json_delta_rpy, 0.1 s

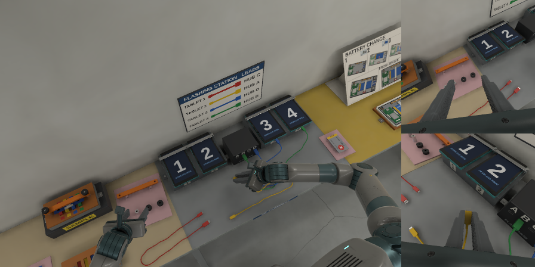R 600 -44 906, 50 42 -76, 64 -77 -1, 15. L 578 393 1113, 58 -25 -78, -39 -92 0, 60. Base. Camera 110 217 2179, 52 -14 -84, -43 -90 -11

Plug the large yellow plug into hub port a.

{"right": {"position": {"x": 6.1, "y": -8.0, "z": -0.5}, "rotation": {"roll": 0.0, "pitch": 0.1, "yaw": -3.9}, "grip": 0.00}}
